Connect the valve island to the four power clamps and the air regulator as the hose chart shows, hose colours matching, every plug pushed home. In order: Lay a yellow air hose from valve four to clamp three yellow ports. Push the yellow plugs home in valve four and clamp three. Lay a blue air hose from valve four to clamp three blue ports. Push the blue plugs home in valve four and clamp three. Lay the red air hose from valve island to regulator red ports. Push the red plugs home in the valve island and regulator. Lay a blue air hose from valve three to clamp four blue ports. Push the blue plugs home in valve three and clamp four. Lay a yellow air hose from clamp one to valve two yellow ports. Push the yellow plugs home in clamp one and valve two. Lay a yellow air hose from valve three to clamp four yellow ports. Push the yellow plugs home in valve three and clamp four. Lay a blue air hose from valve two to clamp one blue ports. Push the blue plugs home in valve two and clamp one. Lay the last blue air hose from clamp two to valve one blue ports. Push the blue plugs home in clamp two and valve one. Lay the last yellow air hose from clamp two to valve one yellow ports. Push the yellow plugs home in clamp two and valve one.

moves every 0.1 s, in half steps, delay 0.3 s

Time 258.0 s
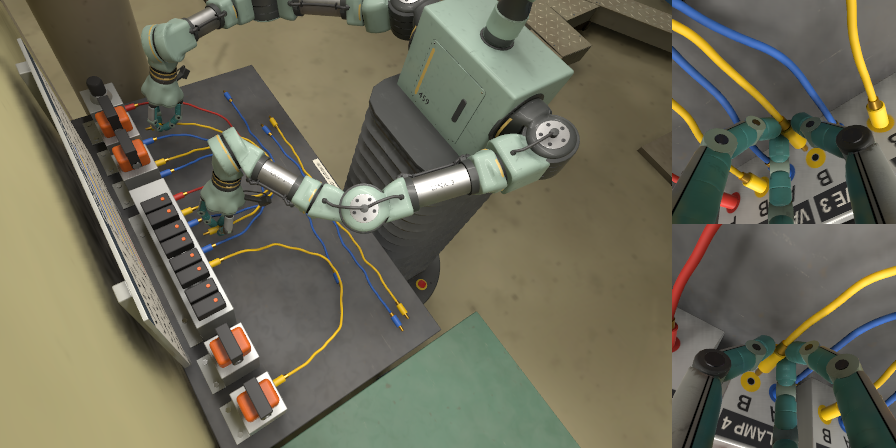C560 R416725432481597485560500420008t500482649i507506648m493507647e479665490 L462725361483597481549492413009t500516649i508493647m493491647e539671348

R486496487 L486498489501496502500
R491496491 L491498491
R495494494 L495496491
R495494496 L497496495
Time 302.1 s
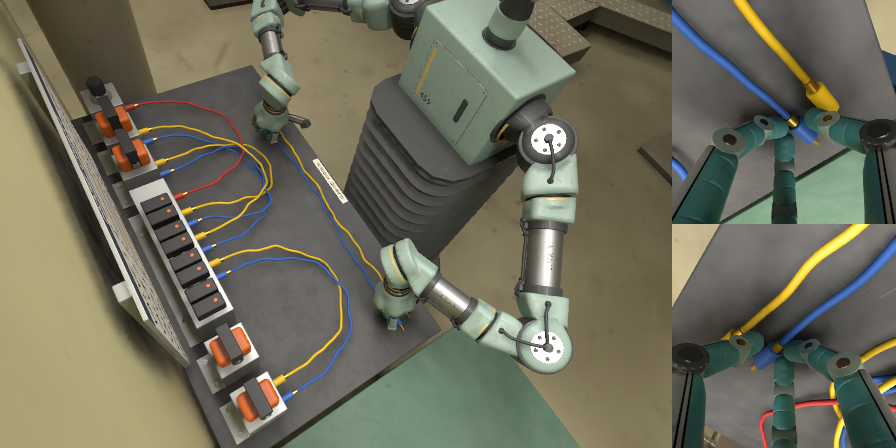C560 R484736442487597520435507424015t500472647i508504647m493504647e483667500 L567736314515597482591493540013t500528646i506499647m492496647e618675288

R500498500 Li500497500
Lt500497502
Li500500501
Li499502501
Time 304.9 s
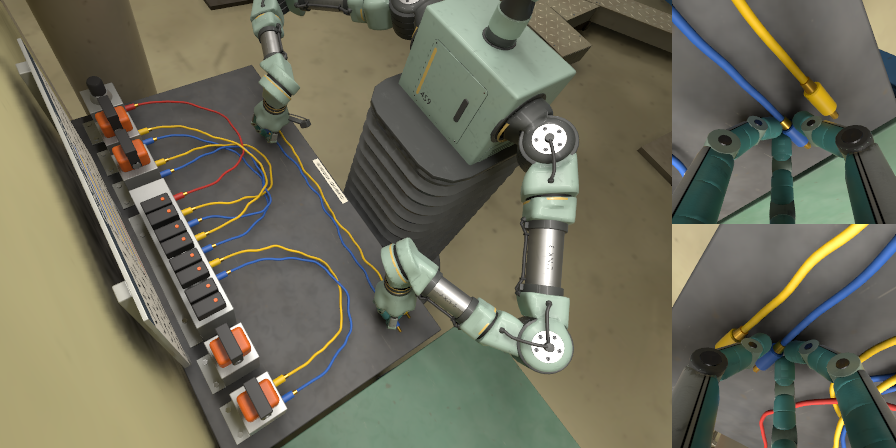C560 R484735442487597520435507424010t500479650i508505647m493505647e483667500 L567735314515597482591493540009t500518650i508494648m493493648e617675288

Rt500512495i497496498m502495499 Lm502506498
Rt500513495m502494498 Li499503499
hold
R502498499
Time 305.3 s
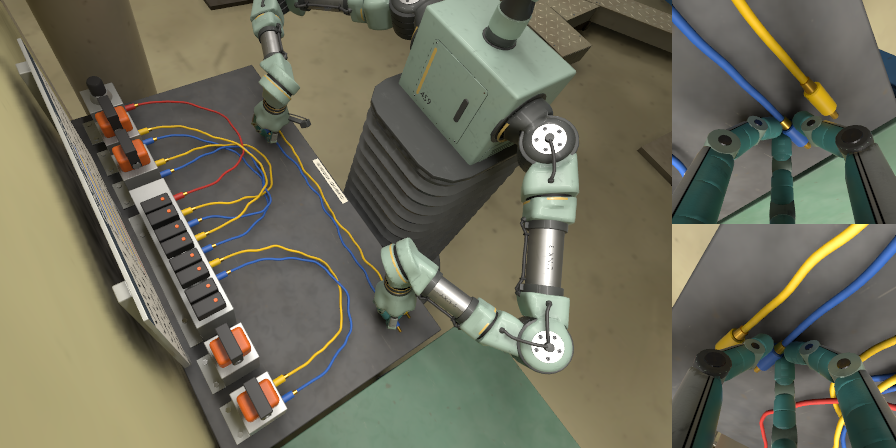C560 R484735442487597520435507424008t500481650i507505647m493505648e483667500 L567735314515597482591493540009t500517650i508494648m493493648e617675288

R502496499i500498500 L500500500
Ri500497500 L500498500m502506498
R503494501i500495500 L500496500
R503490501501500502500i499493498 L503492501497500499500
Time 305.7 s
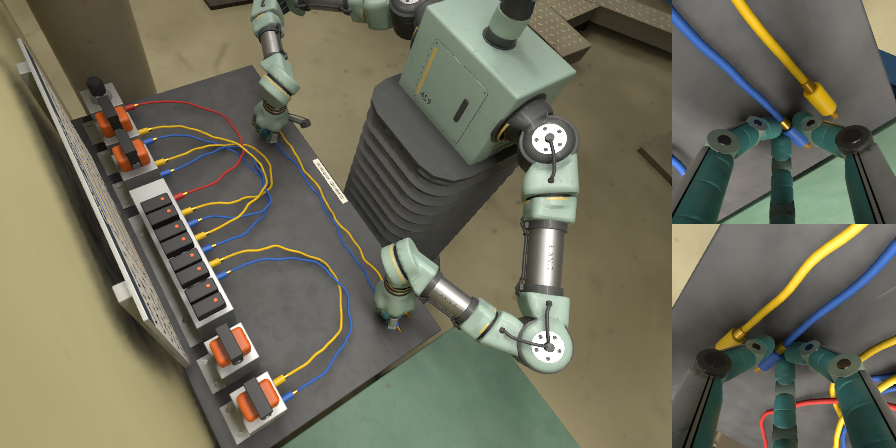C560 R484735442487597520435507424008t500482650i507506647m493506648e483667500 L567735314515597482591493540009t500517650i508494648m493493648e617675288

R504480500505500506500t500510496i497492497 L502482504492500497500
R506466499512500514500 L502466504483502493500
R508450494517498520500 L500448504475504490500t500489496
R510432488522496525500 L500430504470510489500
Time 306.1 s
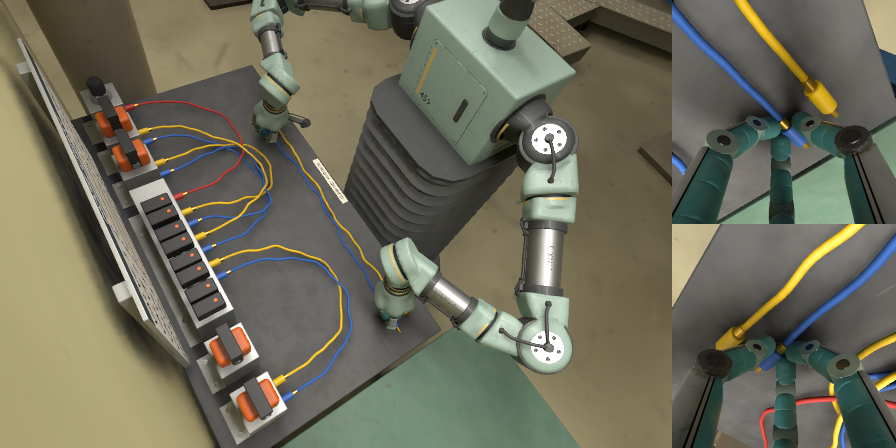C560 R484735442487597520435507424008t500483650i508506648m493506648e483667500 L567735314516597482591493541009t500516650i508493648m493492648e617674288

R511416481520492526500 L499414503470520489500t500490496
R510404470516486523500 L498402496473530491500i499504499e430390491
R503410453511478517500 L486408487481538494500e455400491
R491428433505470511500e481452422 L466426477490544498500e477432498
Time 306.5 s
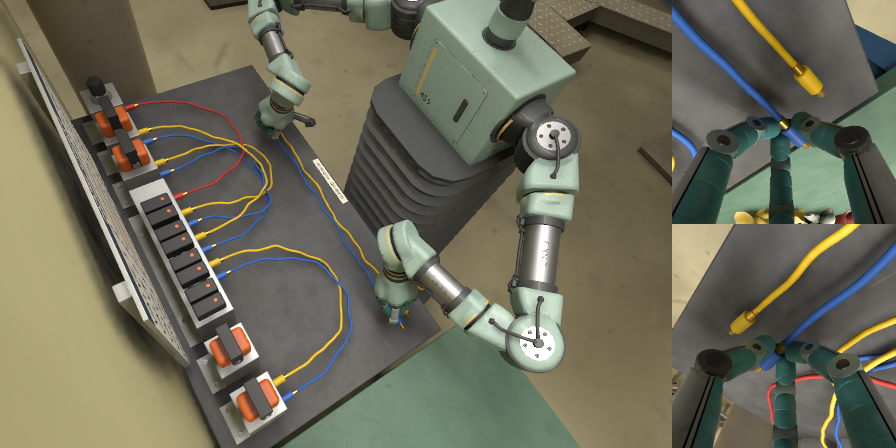C560 R485725441474592529436506424008t500482650i507506647m493506648e477659488 L566725314520592466593494537009t500516650i509493648m493492648e605664286

R475452412502462504500e491488433 L442454469496548500500e492470497
R461474397498456501500 L419474460498550501500
R457488385498454501500e497524437 L409490459501548502500
R464498377497454499500 L408496461501546502500
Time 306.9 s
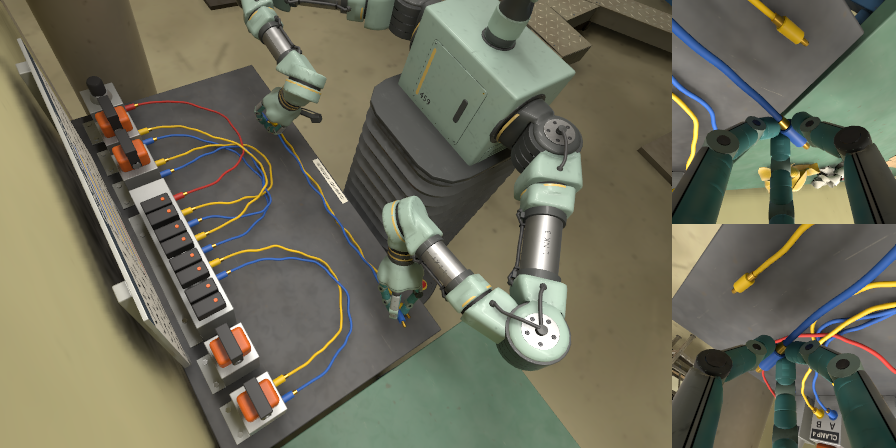C560 R484713433464588529445505416008t500482650i507506647m493506648e473649478 L563713311513589455598494518009t500516650i509492648m493492648e600652285

R478500372497456499500 L417500468502544504500
R495502366496458497500 L423502476504542503500
R507504364495460498500e515554410 L428504483504542503500
R513504363494460496500e523562408 L432504485504540503500
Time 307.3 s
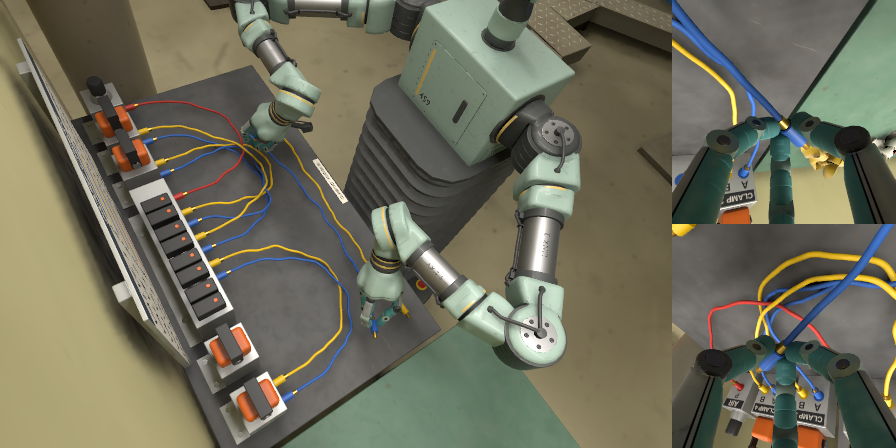C560 R477711411458589517471505404008t500482650i507506647m493506648e473653464 L546711304499589454599495488009t500516650i509492648m493492648e600657286

R516506364495460496500e528566409 L433506487504540503500
R516506364495460496500e536570408 L434506489505538502500
R519508365495462496500 L436508492507538501500
R526510366496462493500 L441510494507538501500e488550520
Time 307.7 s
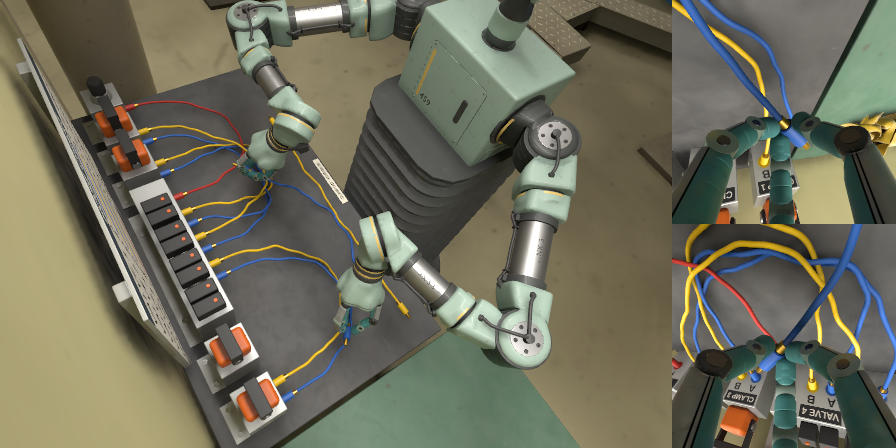C560 R478712388457590506493503400008t500482650i508505647m493506648e475661449 L534713301488590458594496466009t500516650i509492648m493492648e599665288

R531514367495464491500 L445512499509538500500
R538516368497464490500 L450514503511538499500
R541516369496464488500e567550403 L451516505512536496500
R541516369498464487500e572540403 L452516507512536496500
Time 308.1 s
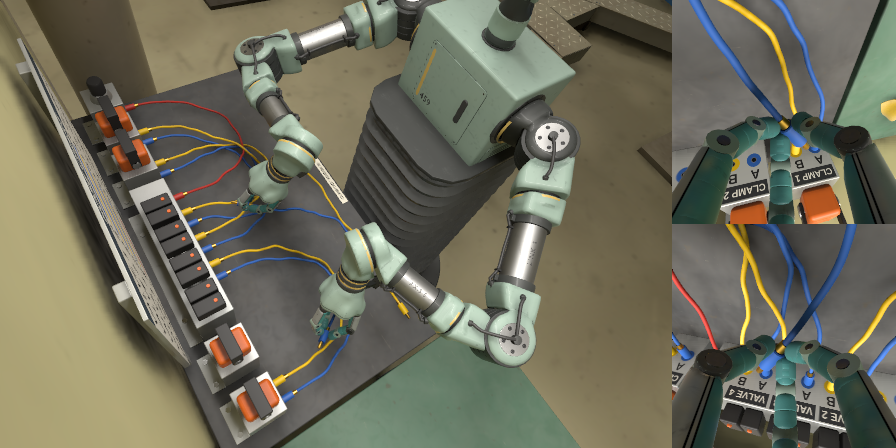C560 R481714365461592496515502401008t500482650i508505647m493506648e482671433 L523715300480592466584498447009t500516650i509492648m493492648e597673290

R542518371498464487500 L452518507512536496500
R540518372496464488500 L453516504510536497500
R532520383499464489500 L453518501510536497500
R519522401500466491500 L454520499509534495500
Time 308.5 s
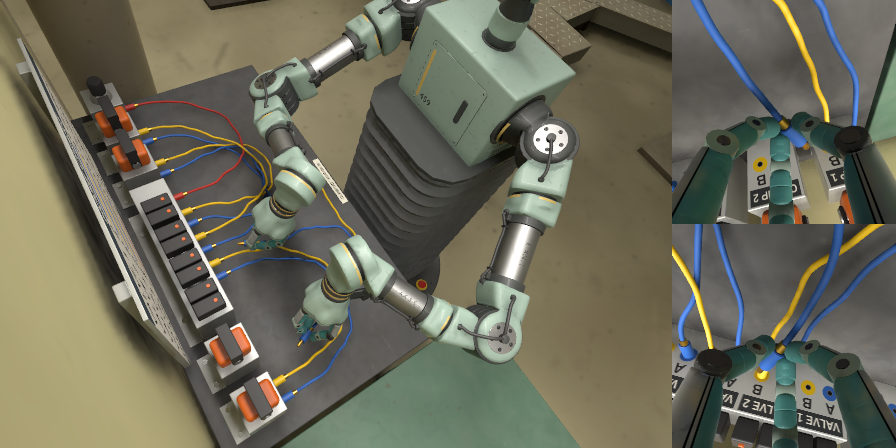C560 R487718342469594488534500406008t500482650i508505647m493506648e493677417 L515718300476594477572501430009t500516650i509492648m493492648e594677293

R502522425503468492500 L458522492507532492500
R484522450504470494500 L460524487504528491500
R478518471503476496500 L469518487501522493500
R483512488 L481510494500514496500
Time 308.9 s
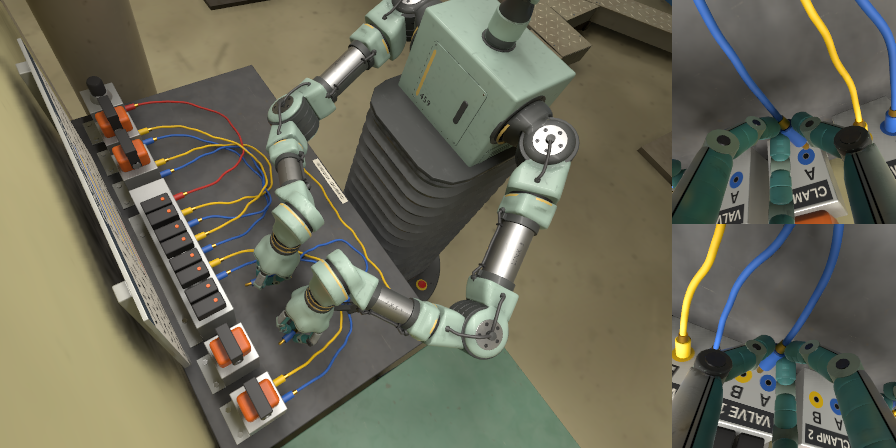C560 R492721326477596484550498413008t500482650i508505647m493506648e502677406 L508722300475596486559503419009t500516650i509492648m493492648e591679295

hold
hold
hold
hold
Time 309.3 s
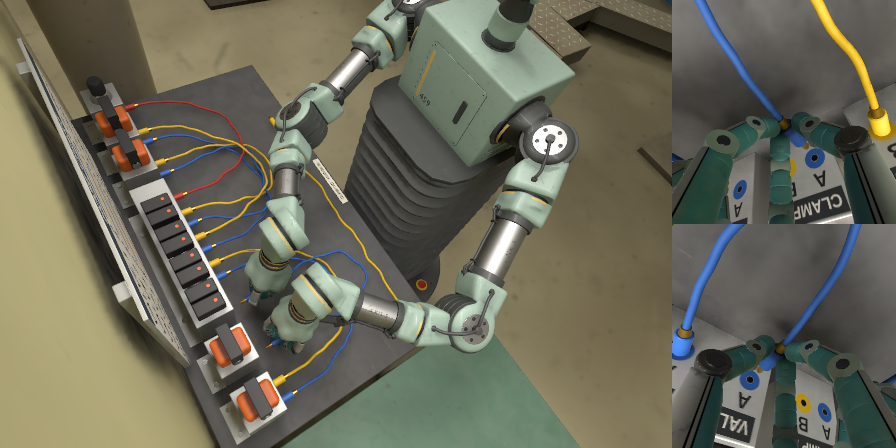C560 R489725320481597484560498420008t500482650i508505647m493506648e506674400 L503725298478597490549502413009t500516650i509492648m493492648e585680298

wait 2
R501496506
R500496509 L500496504
hold
R501496506
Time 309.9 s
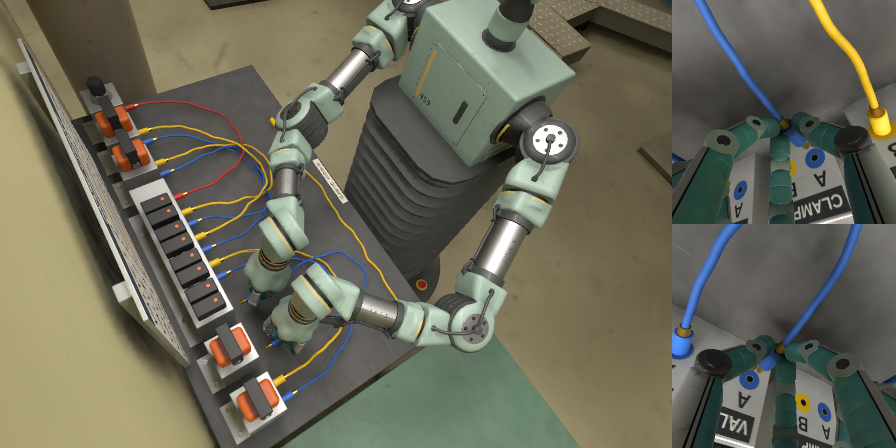C560 R489725320481597483561498420008t500482650i508505647m493506648e506674400 L503725298478597490548502412009t500516650i509492648m493492648e585680298

hold
hold
hold
hold
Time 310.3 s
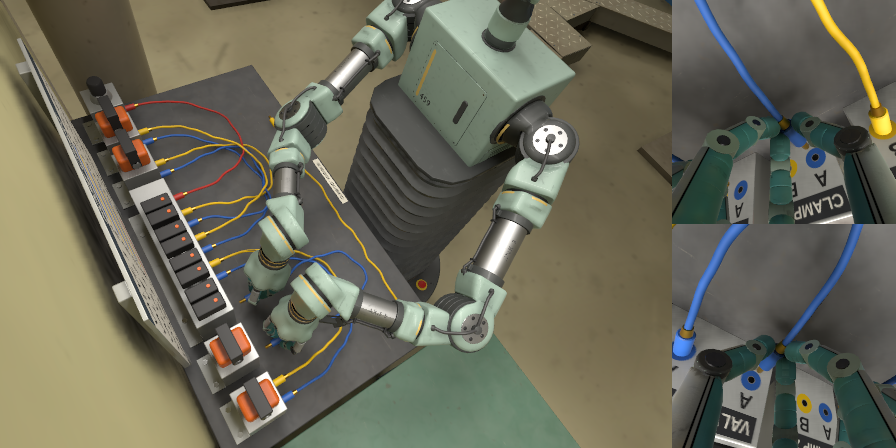C560 R489725320481597483561498420008t500482650i508505647m493506648e506674401 L503725298478597490548502412009t500516650i509492648m493492648e585680298

R496496500 L493496499499500503500
R488496495496500502500 L486498494497500504500
R485496492 L479498490497502504500
R484498490495500503500 L479498490497502504500
R487498491 L482496491
R488496495 L486496494
R492496497 L489496496
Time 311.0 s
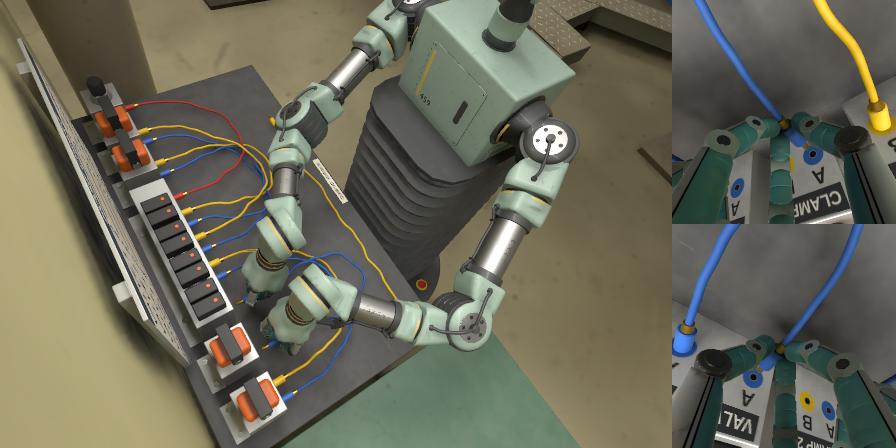C560 R487725319480596482560498420008t500482650i508505647m493506648e507673400 L500725297477597489548502412009t500516650i509492648m493492648e583680299

R493496499498500501500 L492496497
R493496499 L494496496499500503500
R492496497 L492496497497500504500
R492496497 L492496497496500505500
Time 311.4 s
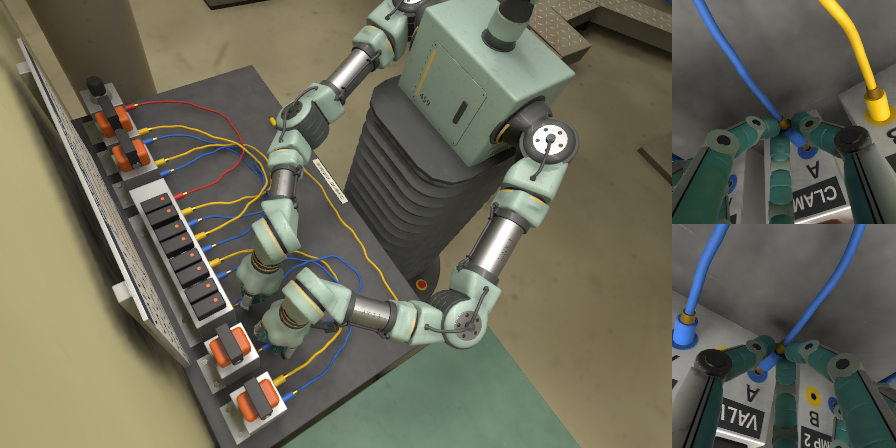C560 R485725317480596481561497420008t500482650i508505647m493506648e507672399 L498725295476596489547502412009t500516650i509492648m493492648e582680300

R492496497 L492496497
hold
L493496499499500503500
hold
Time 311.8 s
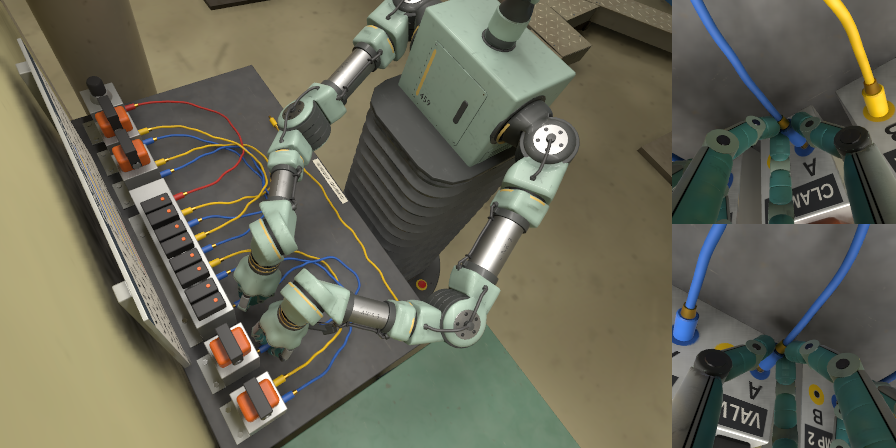C560 R483725317480596481561497420008t500482650i508505647m493506647e508671398 L497725295474596488547502412009t500516650i509492649m494492648e582680300

hold
hold
hold
R499498503496498506500t500502496i507504499m491503499 L499498503496500505500t500499496i505500497m491500498
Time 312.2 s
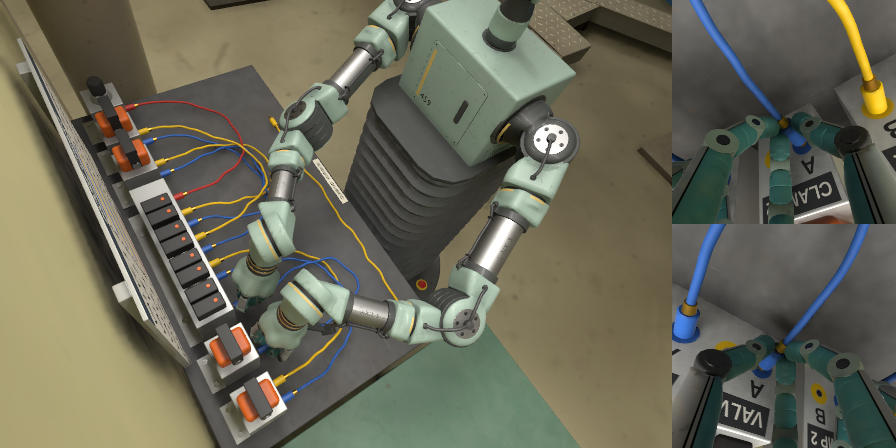C560 R483725316480596481560497420008t500482650i508505648m493506647e508670397 L496725294473596487547501412009t500516650i509492649m494492648e581680300

R500498504496496513500t500499495i511506498m486505498 L499498503489502510500t500504496i509498497m486497498
R501502506490494525500i513506498m485506498 L502500504482504518500t500504495i510497497m484497498
R506504508488494533500t500498497i511505499m491504500 L505502506475508526500i509497498m486497499
R507504510484492539500t500499500i503501501m496502502 L505502506471508531500t500501500i504499500m487497500
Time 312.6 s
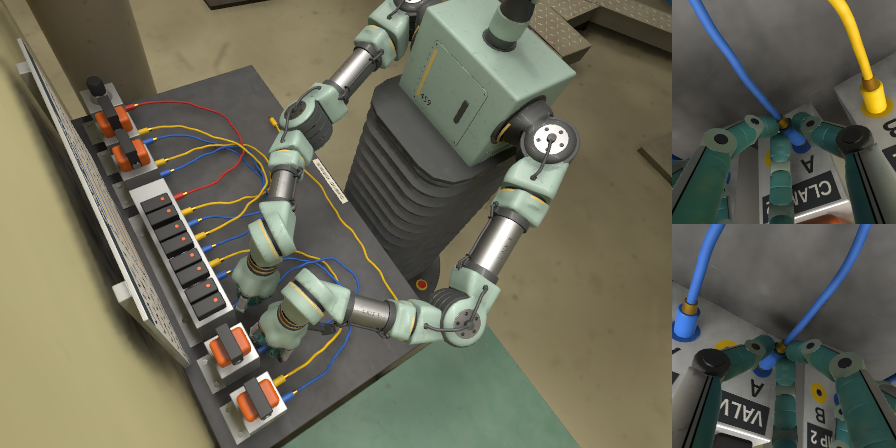C560 R482725316478596480561497421011t500482649i510507647m491506646e508671397 L496725294472595486547501412012t500517648i511492647m492492646e582680300

R506504508482492540500t500499501i498499501 L505504506469508532500i500500501
R505506506483490542500m502499501 L505504504469508532500t500500502i498500502m493499502
R504506507483492542500t500500501m503499500 L506504504469508532500m496499502
R503506505483492542500 L506504504469510532500m501500503
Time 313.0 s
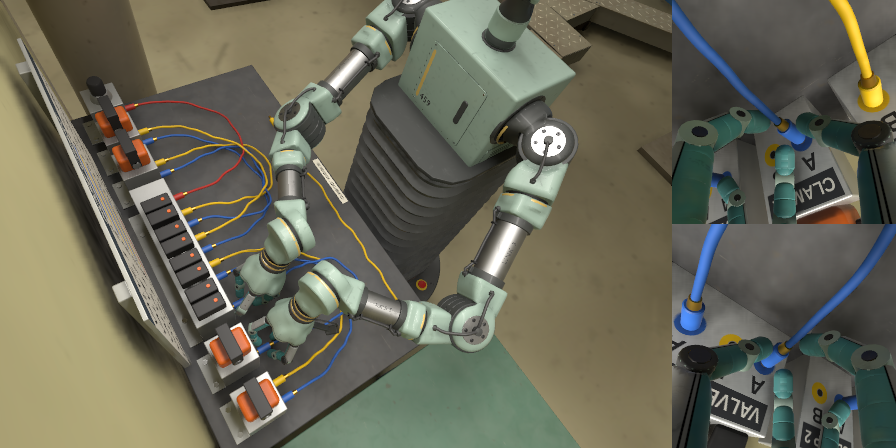C560 R482726316462588473564504423028t500480645i521512646m480511646e505677402 L496726294459588475544495410027t500520645i520490645m480490644e588685299

R501504506483492542500 L506504504469510532500m506501501
R501504506483490542500 L504504503467508532500m507502500
R501504506483490542500 L502504504467508532500m506502500
R498504505483490542500 L501504502467508532500
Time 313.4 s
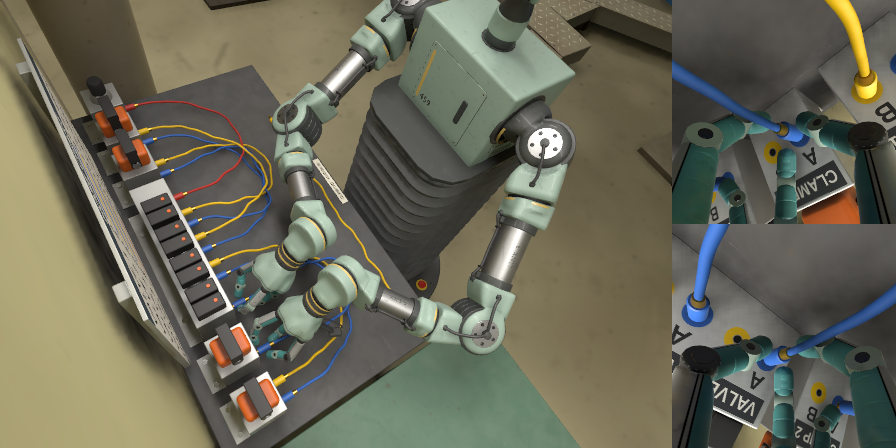C560 R482727317444574463565512425024t500480646i518510646m482510647e504683408 L496727294443573463541487410029t500520647i518490647m476488647e597692300

R499502503483490542500 L502504499469510532500m502500500
R497502504483492542500 L502504499469510532500
R497502504482492540500e506514508 L502504499471510531500
R497500504488494529500 L501502502478506523500
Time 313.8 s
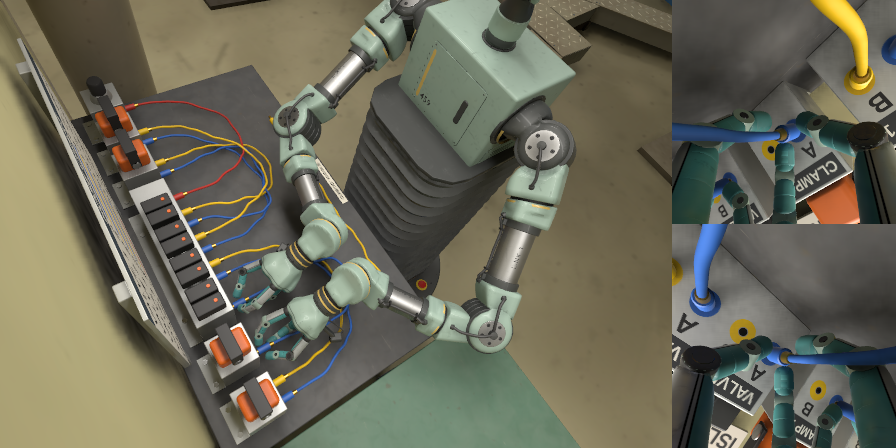C560 R481727317431555454565521427024t500480646i518510646m483510647e504688412 L496727293429554455540478411025t500520647i518490647m482490647e605698302

R499498503493496517500 L502498504487504514500
L500496504
R502498504
hold
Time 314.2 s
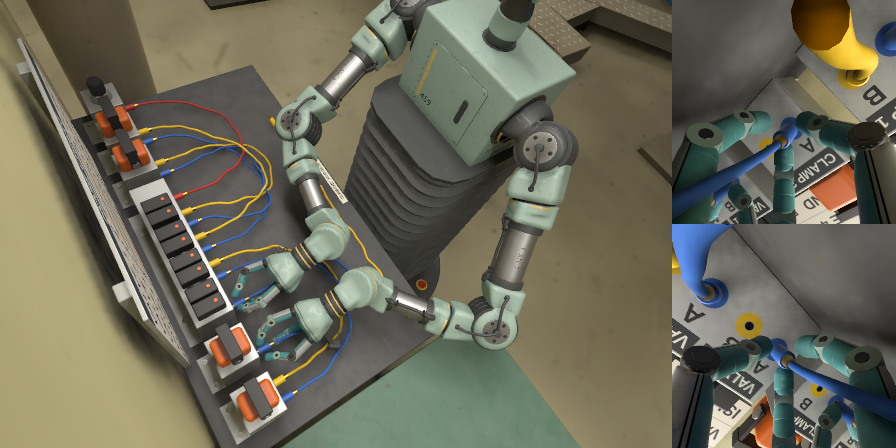C560 R481727316423536447563528428024t500480646i518510646m483510647e505691414 L496728292420536452540472413024t500520647i518490647m483490647e611702305

hold
hold
hold
hold
hold
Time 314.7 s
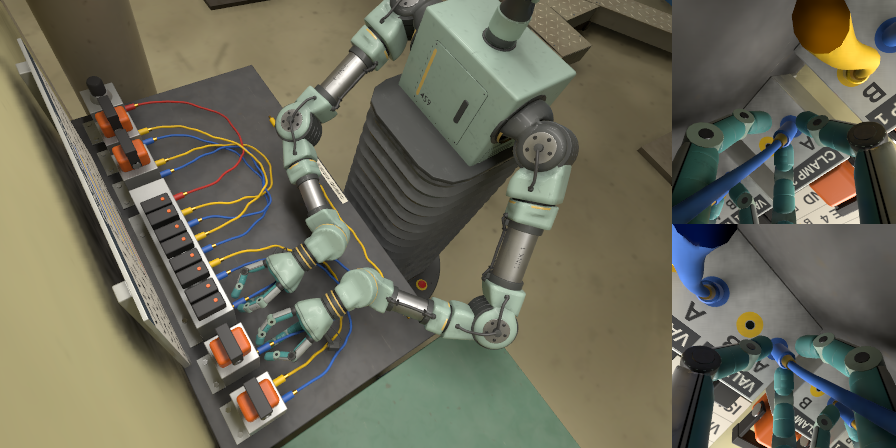C560 R481727317423534446563529428024t500480646i518510646m483510647e505692414 L496728293419534452540471413024t500520647i518490647m483490647e612703306

Rt500505500i496498500m504497500 Lt500495500i496503500m505503500
hold
Rt500505500m505497500 Lt500495500i495503500
Rt500505500i496498500m505498500 Lt500495500i495503500
Rt500500501i496498500m505498500 Lt500495500i495503500m500500499
Rt500499500i498499500m501500500 Lt500500499i495503500
Rt500509496i491495495m510494494 Lt500493497i492505496m509506496
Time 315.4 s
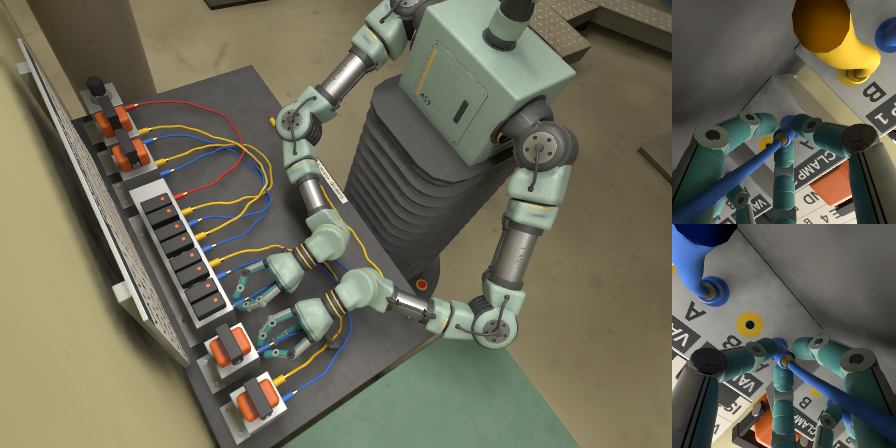C560 R481727317423534446563529428015t500485647i514508646m487507647e505692414 L496728293419534452540471413015t500515647i514492647m486492647e612703306

Rt500519491i480488487m521488486 Lt500485492i482510488m520512489
Rt500526485i471483478m530483476 Lt500481490i478513484m524514485
Rt500525485i471483478
R501496502 L499498503t500481490i478512484m523514485
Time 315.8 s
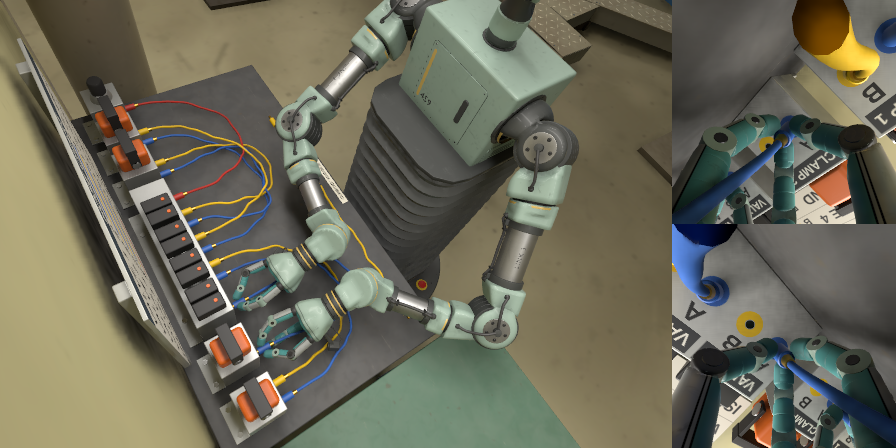C560 R481727317423534446563529428011t500487647i512507646m489507647e505692414 L496728293419534452540471413010t500513646i510494647m487493647e612703306

R495496498 L495496498m524514484
R489494496 L489494496t500481489i477513483
R485494492 L483494493t500479488i475514481m526516481
R478496489 L477494489t500477486i473516478m528517478
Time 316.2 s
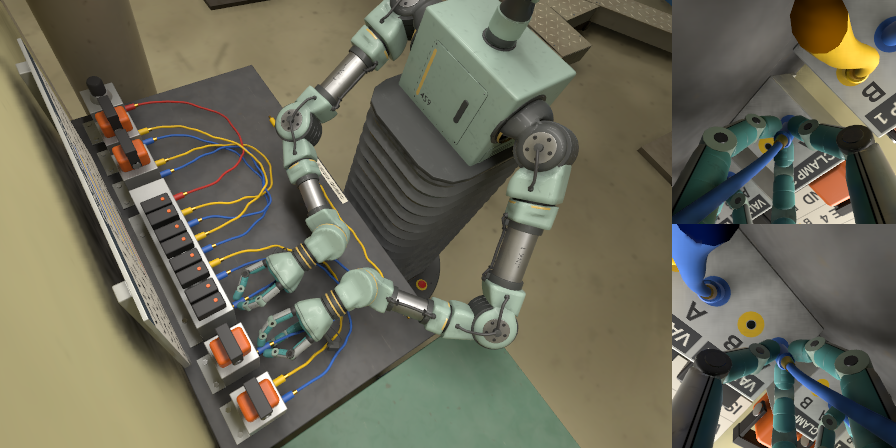C560 R480727317423534446563529428009t500487646i511506646m489507646e505692414 L496728293419534452540471413009t500512646i510495646m488493646e612703306

R478496487 L476496488t500476485i472516476m529518477
R475498486 L475496486i472516477
R476500488 L478498487t500477486
L481498489
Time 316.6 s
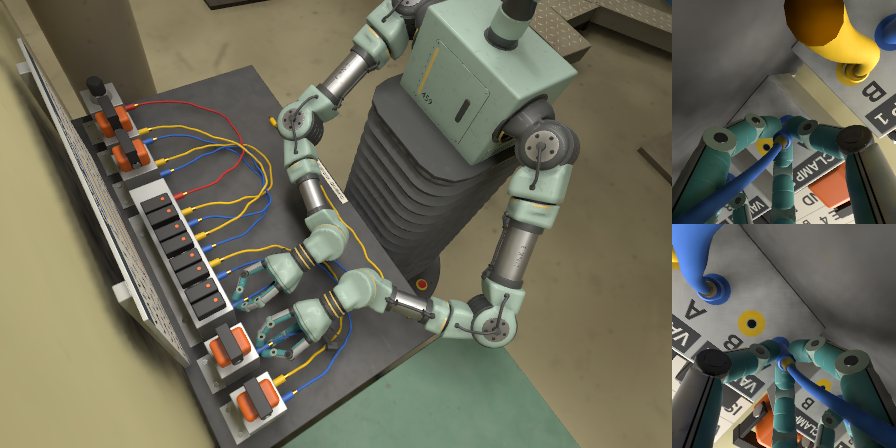C560 R480727316423534446563529428009t500488646i511507646m490507646e505691413 L495727292419534452540471413008t500512646i510495646m489492646e611703306

hold
hold
hold
R492500497 L491498496
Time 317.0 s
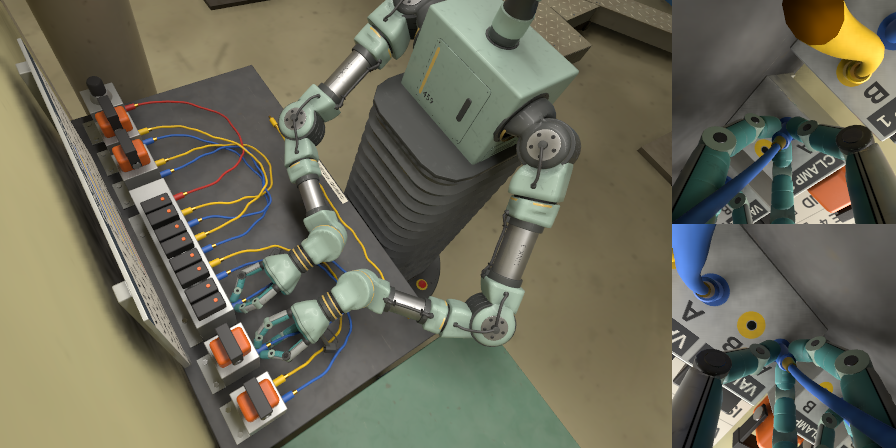C560 R479727315423534446563529428009t500488646i511507646m490507646e506690412 L494727291419534452540471413008t500511645i510494646m489492646e609703306

R500500504 L499498503
R505500506 L505498506
R509498509 L506498508
L506498508
R506498508
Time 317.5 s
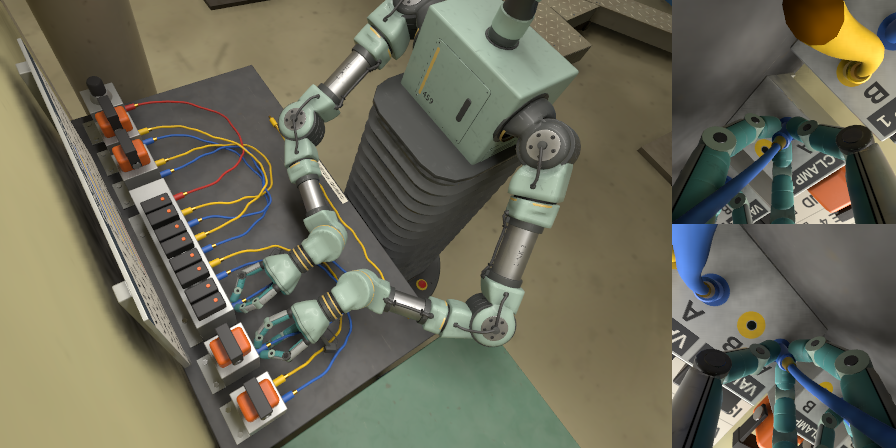C560 R479727315423534446563529428009t500488646i511507646m490507646e506690412 L494727292419534452540471413008t500511646i510494646m489492646e610703306

hold
hold
R505498506t500521487i475485481m526484480 L503498505t500480488i475514480m526517480
R503498505t500510494i487492491m514491490 L502498504t500491494i487507490m514510490
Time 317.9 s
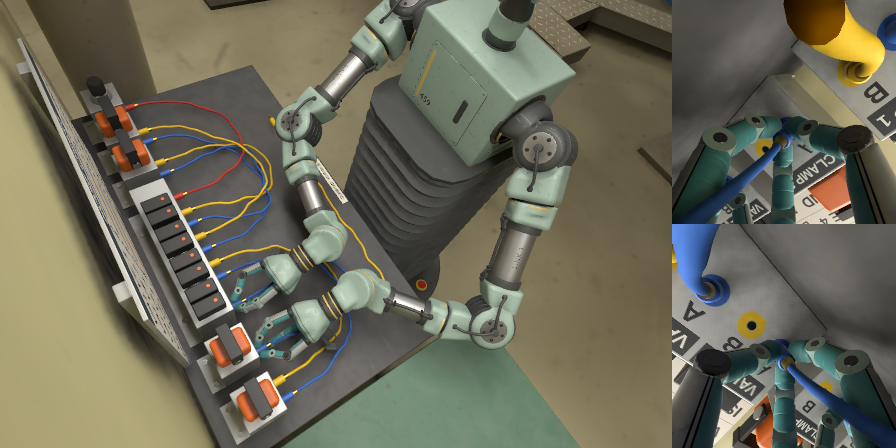C560 R479727316423534447563529428009t500488646i511507646m490507646e505691413 L494727292419534451540471413008t500512646i510495646m489492646e611703306

R502498504t500496499i502501499m498500498 Lt500504499i503498498m499501498
R502498504501500497500t500491501i507504501m492504501 L499496503501500497500t500509501i509495501m493497501
R504494503502500490500t500491501i508504501m492504501 L502494504508498494500t500510501i509494501m493497501
R504490503504504482500t500493501i507504501m493504501 L503488505514496488500m493497501
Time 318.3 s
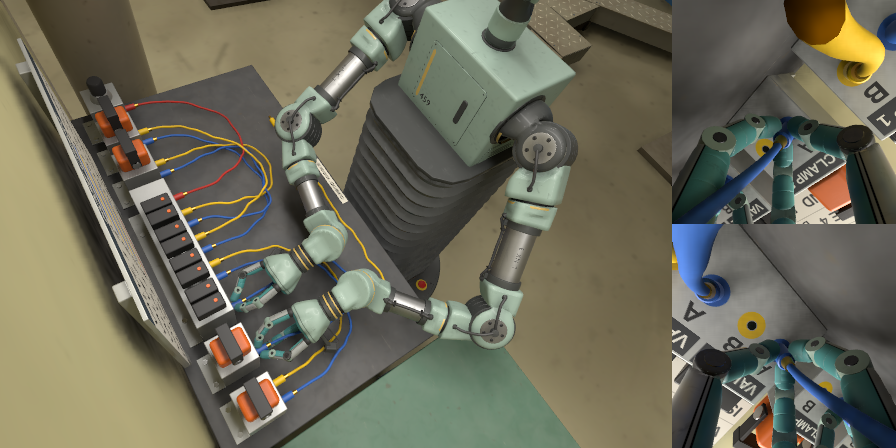C560 R479727316423534446563529428010t500487646i511507646m489507646e505691414 L494727292419534451540471413010t500513646i510494646m488492646e611703306

R505484504508506471500t500498500i503502500m497501500 L504484507522494482500t500502500i503498500m497499500
R509482504510508463500 L505482509529492474500m499500500
R513478504512508458500t500501500i499500500m501499500e491472487 L508478512535492471500m501500500
R514476506512508453500m501500500e490470485 L510478515538492469500
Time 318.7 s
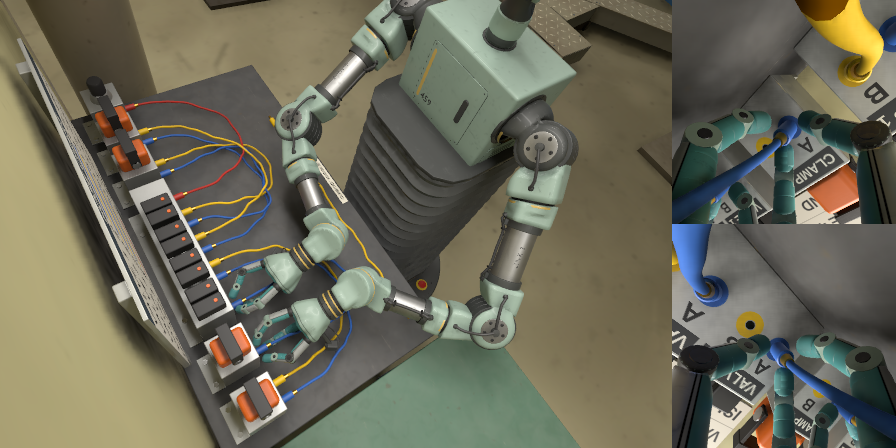C560 R480726316425542448564525428028t500478647i519511646m481511647e505690413 L495727292422541452540475412029t500523646i519489646m480489647e609701304

R515474508514510452500e493468481 L511476517538492469500
R516474510514510452500e496472479 L513474516538490469500
R518468513510516454500e500472478 L517468516536486470500
R518460518510520457500 L522460513536480473500
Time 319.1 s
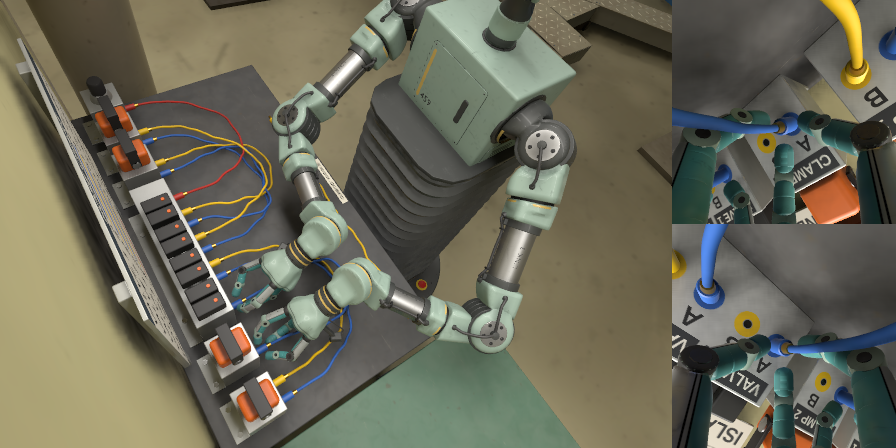C560 R482724316434560454565516426027t500478647i518511646m481511647e504687412 L496725293431560458541484410028t500522646i519489646m481489647e605697302

R522452525509526460500 L530450514535474476500
R523446531508530462500 L536444513531470477500
R523444540507534465500 L540442513529468478500
R521448550507536470500 L543446514526466480500
